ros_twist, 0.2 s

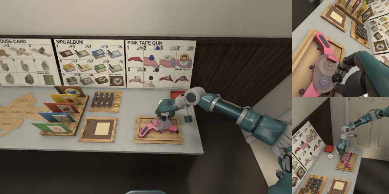R 481 -102 53, 0 0 -100, 21 98 0, 17, tips 14 32 124, 24 64 126, 6 63 125, -10 42 56, -22 42 51. Base. Head 0 52. Camera 129 -4 684, 61 0 -79, 0 -100 0

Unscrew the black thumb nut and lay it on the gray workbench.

twist: {linear: {x: 0.000, y: 0.002, z: -0.003}, angular: {x: 0.02, y: -0.03, z: 1.74}}
gripper: {position: 0.002}
thumb: {thumb_x: 0.006, thumb_y: -0.002, thumb_z: 0.004}
index: {index_x: 0.000, index_y: 0.000, index_z: 0.000}
middle: {middle_x: -0.003, middle_y: 0.006, middle_z: 0.001}
ring: {ring_x: 0.000, ring_y: 0.000, ring_z: 0.000}
little: {little_x: 0.000, little_y: 0.000, little_z: 0.000}
cmd_vel: {linear: {x: 0.000, y: 0.000}, angular: {z: 0.00}}
head: {pan: 0.00, tilt: 0.00}
